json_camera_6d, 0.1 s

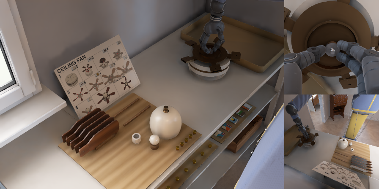R 385 -258 1859, -1 76 65, -97 14 -18, 23, tips 0 -24 176, 15 21 177, -15 22 177. Base. Camera 1996, -3 -75 -66
{"arm": {"position": [0.385, -0.258, 1.859], "rotation": [0.225, 0.637, -0.737, -0.974, 0.139, -0.178], "gripper": 0.023, "thumb": [0.000, -0.024, 0.176], "index": [0.015, 0.021, 0.177], "middle": [-0.015, 0.022, 0.177]}, "base": [0.000, 0.000, 0.000]}

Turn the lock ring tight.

{"arm": {"position": [0.384, -0.257, 1.859], "rotation": [-0.181, 0.651, -0.737, -0.983, -0.130, 0.126], "gripper": 0.008, "thumb": [0.000, -0.016, 0.173], "index": [0.015, 0.017, 0.176], "middle": [-0.015, 0.017, 0.176]}, "base": [0.000, 0.000, 0.000]}
